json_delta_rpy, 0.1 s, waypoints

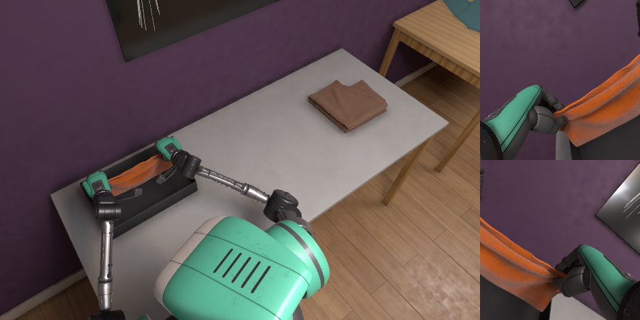R 670 -126 223, 53 4 -85, 85 5 53, 2, tips 15 35 124, 22 53 127, 3 50 127, -13 48 122, -28 49 110. L 673 100 220, 52 -5 -85, -85 6 -52, 2, tips 17 -38 124, 22 -55 127, 0 -53 127, -13 -47 122, -27 -49 109. Base. Camera -167 109 1279, 49 -35 -80, -58 -81 0

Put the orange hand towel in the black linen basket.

{"right": {"position": {"x": 42.8, "y": -2.1, "z": -13.5}, "rotation": {"roll": -0.3, "pitch": -0.2, "yaw": 0.4}, "grip": 0.00, "thumb": {"thumb_x": 5.8, "thumb_y": 43.6, "thumb_z": -24.3}, "index": {"index_x": -5.1, "index_y": -29.6, "index_z": -15.9}, "middle": {"middle_x": 2.7, "middle_y": -15.1, "middle_z": -8.8}, "ring": {"ring_x": 0.2, "ring_y": -0.7, "ring_z": -0.3}, "little": {"little_x": -0.1, "little_y": 0.9, "little_z": 0.0}}, "left": {"position": {"x": 41.7, "y": -1.6, "z": -14.0}, "rotation": {"roll": 0.1, "pitch": -0.3, "yaw": 0.7}, "grip": 0.00, "thumb": {"thumb_x": 4.3, "thumb_y": -43.4, "thumb_z": -25.4}, "index": {"index_x": -4.1, "index_y": 29.7, "index_z": -15.3}, "middle": {"middle_x": 5.0, "middle_y": 16.1, "middle_z": -8.6}, "ring": {"ring_x": 0.4, "ring_y": -0.5, "ring_z": -0.5}, "little": {"little_x": -0.2, "little_y": -0.9, "little_z": -0.1}}, "base": {"forward": 0.0, "left": 0.5, "turn_left": 0.0}}
